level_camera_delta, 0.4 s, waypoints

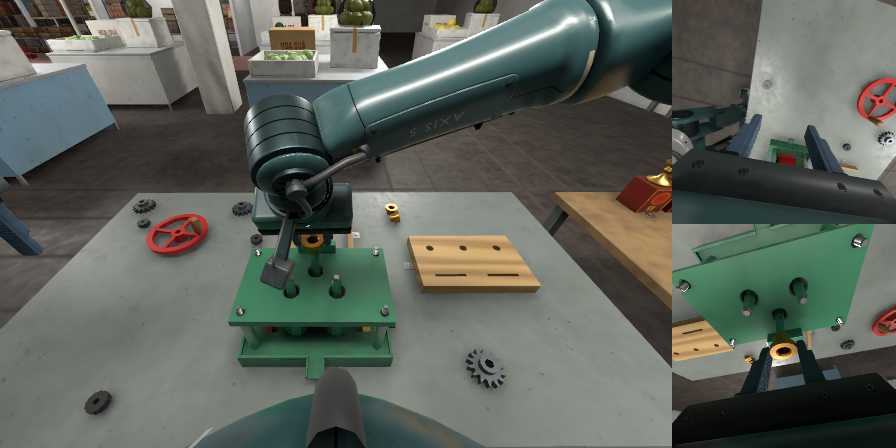R -37 277 285, 1 90 44, -100 1 -1, 35. L -381 230 185, -1 100 0, -2 0 100, 60. Base. Head 0 41. Camera 1307, 0 66 75, 100 0 0

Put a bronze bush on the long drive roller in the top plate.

R499510500500500500465 L500500500 B500500500 E501500
